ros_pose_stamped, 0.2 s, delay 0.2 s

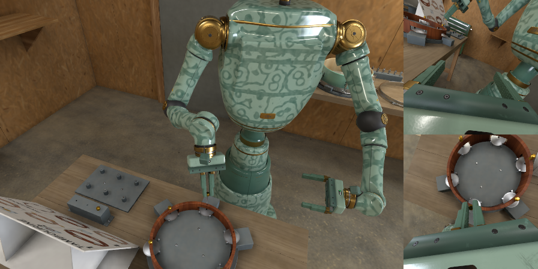R 458 -234 955, 48 10 -87, 19 -98 0, 11. L 383 120 885, -28 -96 -7, -95 26 15, 110. Base. Camera 953 -275 1590, -77 2 -63, -1 100 4
right_pose: {position: {x: 0.4585, y: -0.2344, z: 0.9546}, orientation: {x: -0.963, y: -0.094, z: -0.253, w: 0.025}}
right_gripper: {position: 0.0106}
left_pose: {position: {x: 0.3832, y: 0.1199, z: 0.8852}, orientation: {x: 0.484, y: -0.549, z: 0.367, w: 0.575}}
left_gripper: {position: 0.1100}
base: {forward: 0.0000, left: 0.0000, turn_left: 0.000}

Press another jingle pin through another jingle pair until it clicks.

right_pose: {position: {x: 0.4583, y: -0.2342, z: 0.9390}, orientation: {x: -0.962, y: -0.094, z: -0.254, w: 0.025}}
right_gripper: {position: 0.0000}
left_pose: {position: {x: 0.3830, y: 0.1199, z: 0.8853}, orientation: {x: 0.484, y: -0.549, z: 0.367, w: 0.574}}
base: {forward: 0.0001, left: 0.0001, turn_left: 0.000}
